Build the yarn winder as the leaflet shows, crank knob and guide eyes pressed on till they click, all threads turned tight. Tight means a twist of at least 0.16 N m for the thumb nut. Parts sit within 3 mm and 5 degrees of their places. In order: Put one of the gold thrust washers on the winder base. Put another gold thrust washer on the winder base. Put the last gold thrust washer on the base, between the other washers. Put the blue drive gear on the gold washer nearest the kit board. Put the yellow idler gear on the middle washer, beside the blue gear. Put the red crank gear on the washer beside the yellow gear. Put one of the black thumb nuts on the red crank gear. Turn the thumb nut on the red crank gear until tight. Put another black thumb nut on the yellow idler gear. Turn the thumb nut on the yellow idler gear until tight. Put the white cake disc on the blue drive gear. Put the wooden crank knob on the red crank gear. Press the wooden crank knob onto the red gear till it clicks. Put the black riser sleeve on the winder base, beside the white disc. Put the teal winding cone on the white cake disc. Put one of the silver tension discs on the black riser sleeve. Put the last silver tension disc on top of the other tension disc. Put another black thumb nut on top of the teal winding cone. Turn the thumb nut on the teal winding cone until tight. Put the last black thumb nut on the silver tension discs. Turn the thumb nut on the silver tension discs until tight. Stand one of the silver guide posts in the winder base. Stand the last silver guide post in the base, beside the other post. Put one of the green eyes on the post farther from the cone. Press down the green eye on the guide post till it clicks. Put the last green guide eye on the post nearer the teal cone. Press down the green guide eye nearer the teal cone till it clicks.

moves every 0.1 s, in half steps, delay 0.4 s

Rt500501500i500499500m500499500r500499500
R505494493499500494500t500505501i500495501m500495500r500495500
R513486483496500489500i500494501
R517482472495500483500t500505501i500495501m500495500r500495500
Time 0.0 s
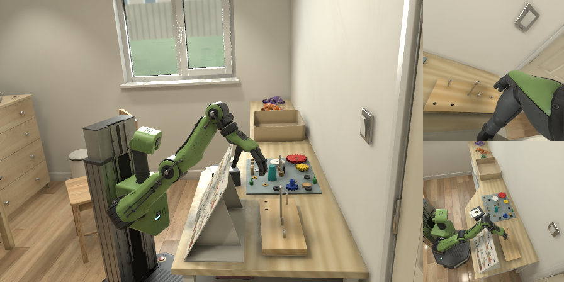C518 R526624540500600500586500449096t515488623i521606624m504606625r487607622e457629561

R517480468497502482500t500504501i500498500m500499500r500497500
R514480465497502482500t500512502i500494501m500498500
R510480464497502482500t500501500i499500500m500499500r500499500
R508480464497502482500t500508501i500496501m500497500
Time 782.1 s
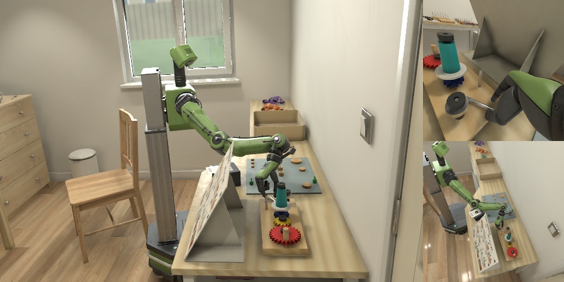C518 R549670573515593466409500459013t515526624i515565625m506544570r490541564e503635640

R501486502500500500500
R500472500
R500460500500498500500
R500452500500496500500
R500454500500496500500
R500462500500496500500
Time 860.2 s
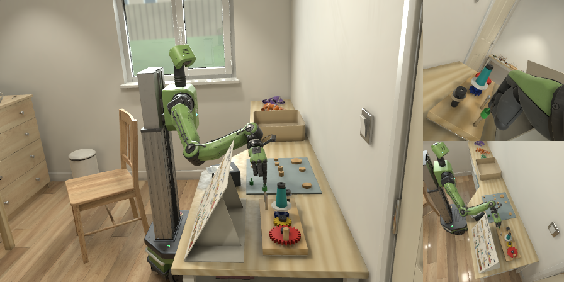C518 R543652571507594466494467406000t521544580i517548625m506544574r490540566e473641629

hold
hold
hold
hold
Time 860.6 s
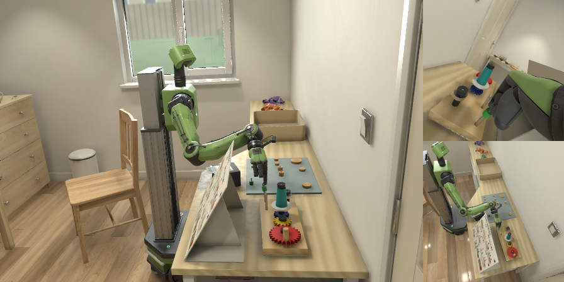C518 R543653571508594467495467406000t521544580i517548625m506544574r490540566e473642630

R500494500
R500488500
R500482500
R501482501
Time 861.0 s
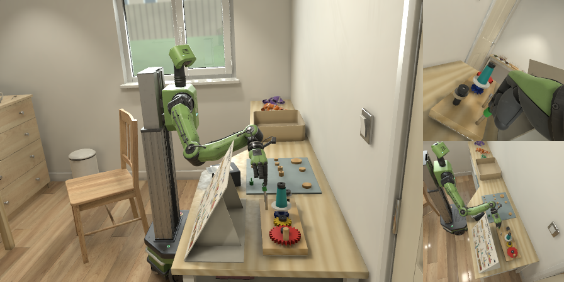C518 R543654571508594467495467406000t521544580i517548625m506544574r490540566e473642630

R500478500
R500476500
R499474499
R501474499
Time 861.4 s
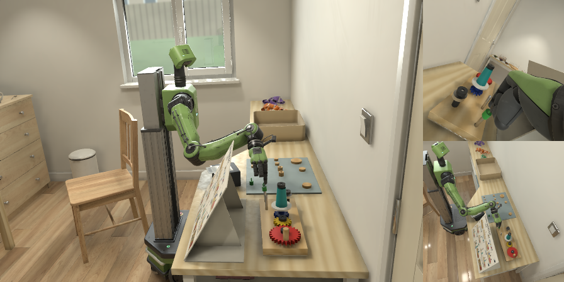C518 R543651571508594467495467406000t521544580i517548625m506544574r490540566e473641630

R500482500
R500492500
hold
hold
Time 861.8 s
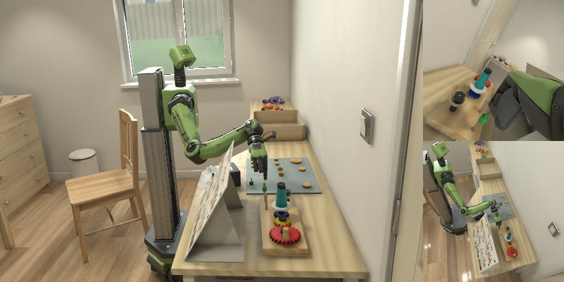C518 R543647571508594466494467406000t521544580i517548625m506544574r490540566e474640629

R497510503
R495520506500502500500
R495524506
R495520506500502500500
R497516506
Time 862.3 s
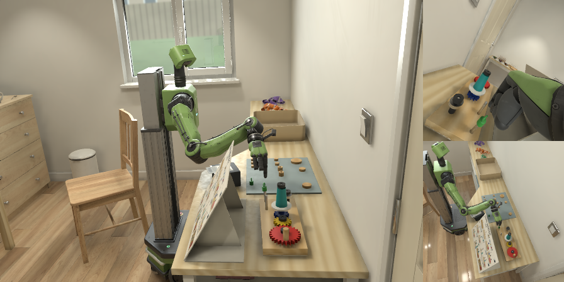C518 R543645571508594467495467406000t521544580i517548625m506544574r490540566e475639629

R499512504
R500510500
R501508499
R503506497
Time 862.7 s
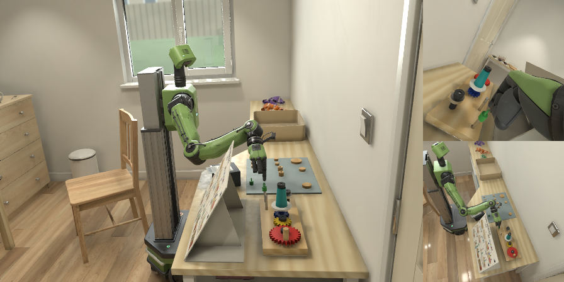C518 R542649572507594466493467406000t521544580i517548625m506544574r490540566e473641629

R504504496500498500500
R505504494
R505504494500498500500
R506508497
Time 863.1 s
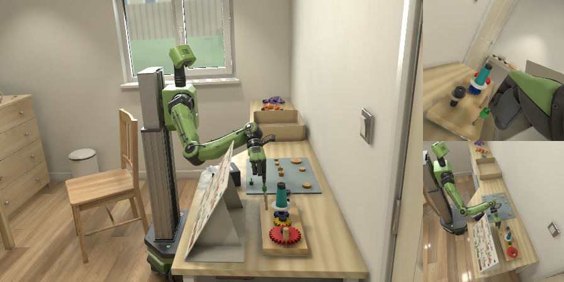C518 R542651572507594466493467406000t521544580i517548625m506544574r490540566e473641629

R503510500
R501514501
R501516501501500501500
hold
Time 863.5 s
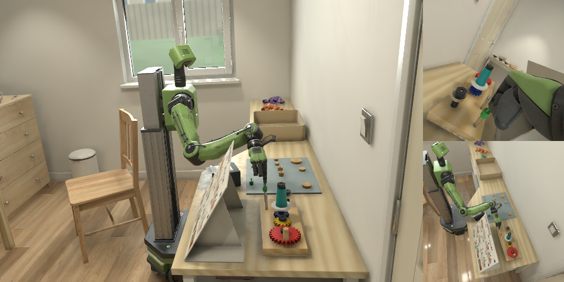C518 R543652571508594466494467406000t521544580i517548625m506544574r490540566e473641629

hold
hold
hold
hold
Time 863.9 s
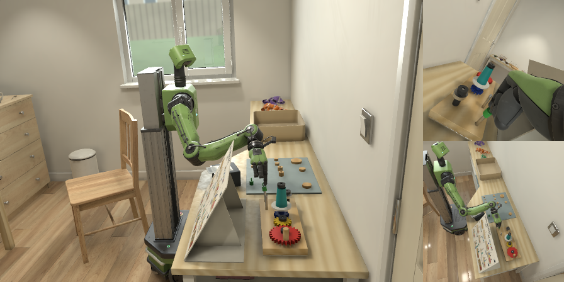C518 R543654571508594467495467406000t521544580i517548625m506544574r490540566e473642630

R500494500
R499488501
R500484503
R501482501
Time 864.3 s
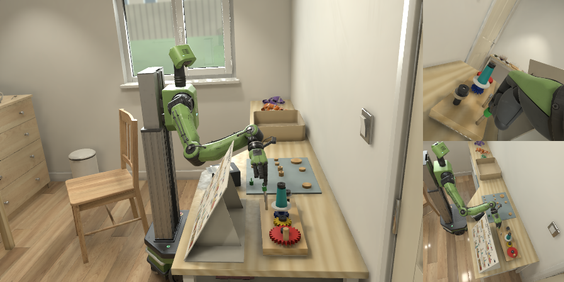C518 R543654571508594467495467406000t521544580i517548625m506544574r490540566e473642630

R501478499
R499476499
R499474499
R500474497
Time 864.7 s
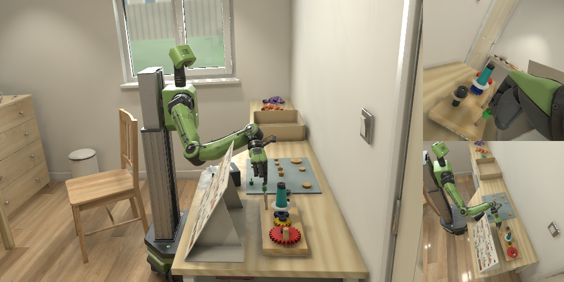C518 R543652571508594467495467406000t521544580i517548625m506544574r490540566e473642630

R500482497
hold
hold
hold
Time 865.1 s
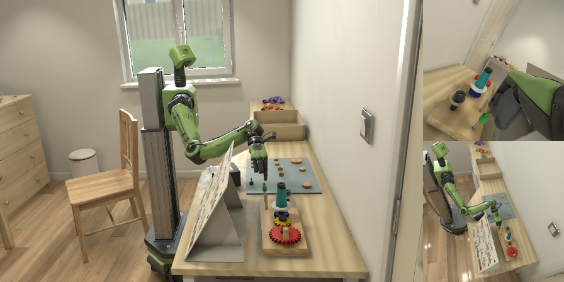C518 R543647571508594467495467406000t521544580i517548625m506544574r490540566e475640629

R497510506
R496520507500502500500
R495524509
R495520506500502500500
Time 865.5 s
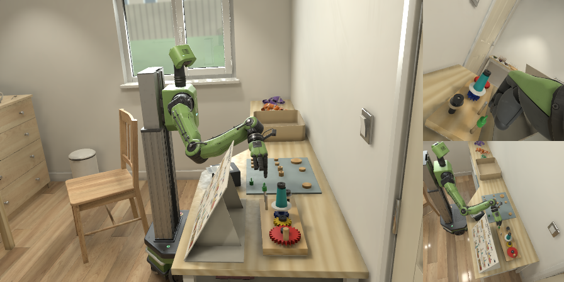C518 R543645570508594467495467406000t521544580i517548625m506544574r490540566e475639629

R496514504
R497512503
R499510501
R500508500
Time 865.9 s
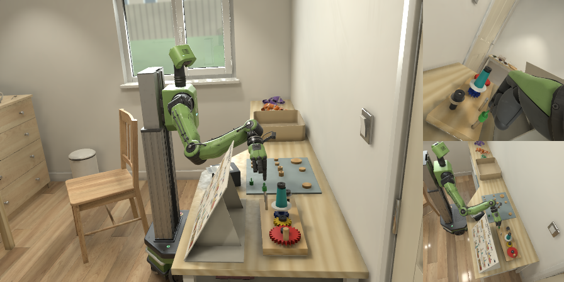C518 R542649572507594467494467406000t521544580i517548625m506544574r490540566e474640629

R503504497
R505504494500498500500
R507504493
R505506494500498500500
